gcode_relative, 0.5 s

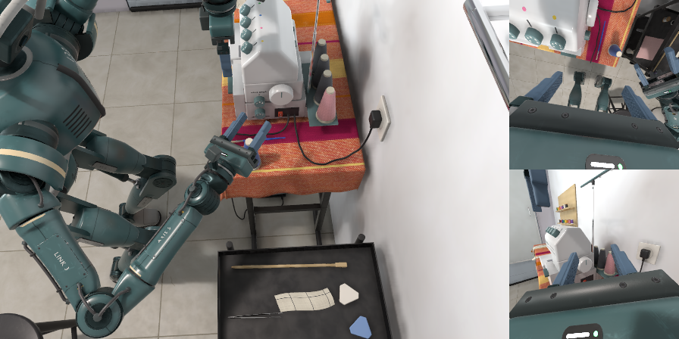R 528 -77 252, 58 80 15, 77 -59 23, 60. L 477 60 341, 0 0 -100, 0 -100 0, 110. Camera 538 -626 1007, -2 49 -87, 100 -4 -4

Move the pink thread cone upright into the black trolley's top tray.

T1 G91 G1 X70.2 Y51.1 Z-36.3 A-7.5 B17.2 C-4.5 S55.7
T2 G91 G1 X0.0 Y-0.1 Z0.0
